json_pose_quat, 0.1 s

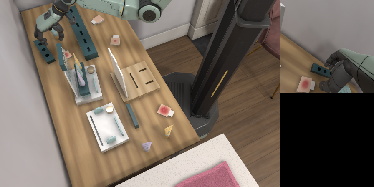R 748 84 113, 11 -5 -99, 90 43 8, 53, tips 20 20 149, 31 92 150, 8 92 150, -13 48 80. Base. Camera 249 795 934, 5 -48 -88, -100 -10 0
{"arm": {"position": [0.748, 0.084, 0.113], "rotation": [0.059, 0.535, 0.843, 0.009], "gripper": 0.053, "thumb": [0.020, 0.020, 0.149], "index": [0.031, 0.092, 0.150], "middle": [0.008, 0.092, 0.150], "ring": [-0.013, 0.048, 0.080]}, "base": [0.000, 0.000, 0.000]}

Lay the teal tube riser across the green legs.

{"arm": {"position": [0.782, 0.082, 0.089], "rotation": [0.091, 0.477, 0.874, 0.006]}}
